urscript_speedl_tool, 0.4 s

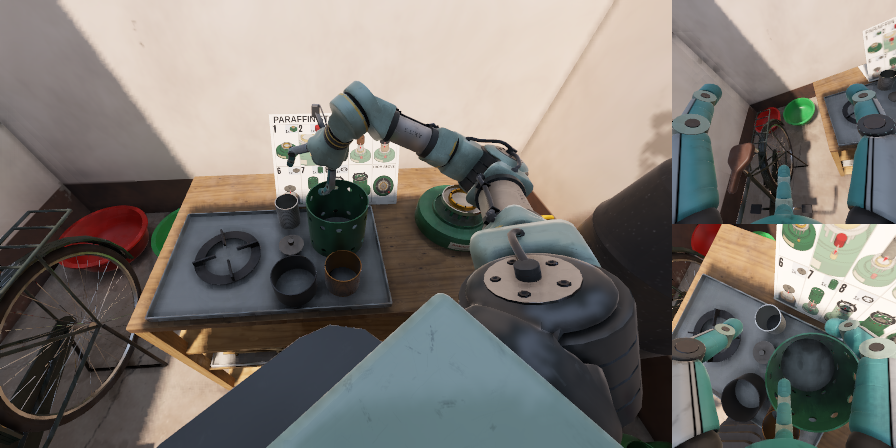R -56 418 550, -39 83 39, 92 39 6, 102, tips 0 -59 147, 51 30 147, -51 30 146. L -522 122 82, -23 35 91, 96 -5 26, 142, tips 0 82 147, 71 -41 147, -71 -41 147. Base. Head -38 49. Camera 1515, 0 75 66, 100 0 0

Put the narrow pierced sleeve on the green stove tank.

speedl(in_tool([0.007, -0.113, 0.187, -0.31, -0.36, 0.17]), a=5) # right
rq_move(71) # right
set_thumb([0.000, 0.000, 0.000]) # right
set_index([0.000, 0.000, 0.000]) # right
set_middle([0.000, 0.000, 0.000]) # right
speedl(in_tool([0.000, -0.001, -0.002, 0.00, 0.00, 0.00]), a=5) # left
rq_move(0) # left
set_thumb([0.000, 0.000, 0.000]) # left
set_index([0.000, 0.000, 0.000]) # left
set_middle([0.000, 0.000, 0.000]) # left
set_base([0.000, 0.000, 0.000])
set_head([0.00, 0.00])
